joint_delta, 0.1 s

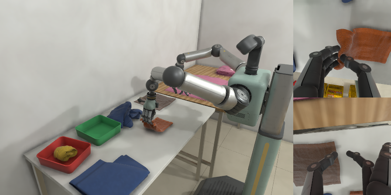R joints 116 30 -125 80 -73 26 -41, 611 -253 82, -2 0 -100, -100 3 2, 21, tips 0 -20 145, 23 101 131, 0 19 147, -23 101 131. L joints 126 42 -127 103 -77 19 -127, 530 308 104, 0 10 -100, -2 -100 -10, 0, tips 0 3 141, 23 -14 147, 0 -14 149, -23 -15 146. Torso joints 617. Base. Camera -90 1233 764, 52 -75 -41, -82 -57 0

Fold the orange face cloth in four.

R499500500500501499500501t500499500i500503498m500500500r500503497 L523436473510505511547499t500484491i500500500m500521491r500500500 T501 B500500500
